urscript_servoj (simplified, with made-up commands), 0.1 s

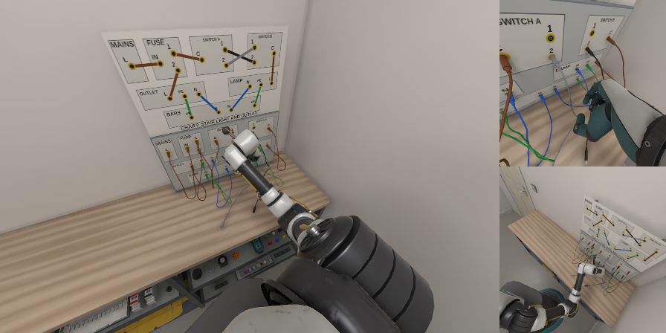R joints 19 29 101 3 -95 79, 498 -454 229, 28 16 -94, 25 -96 -9, 11, tips 17 28 106, 18 66 108, 6 43 74, -10 41 65, -22 40 59. Torso joints 462. Base. Head -44 43. Camera 51 -63 750, 53 -51 -68, -70 -72 0
servoj([0.3301, 0.5134, 1.7635, 0.0437, -1.6665, 1.3854])
rq_move(225)
set_thumb([0.017, 0.028, 0.106])
set_index([0.018, 0.066, 0.108])
set_middle([0.006, 0.043, 0.074])
set_ring([-0.010, 0.041, 0.065])
set_little([-0.022, 0.040, 0.059])
set_torso([0.462])
set_base([0.000, 0.000, 0.0000])
set_head([-0.7691, 0.7472])

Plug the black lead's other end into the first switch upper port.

servoj([0.1782, 0.6514, 1.9129, 0.2941, -1.6367, 1.2545])
rq_move(224)
set_ring([-0.010, 0.040, 0.066])
set_little([-0.021, 0.040, 0.059])
set_base([0.000, 0.000, -0.0002])
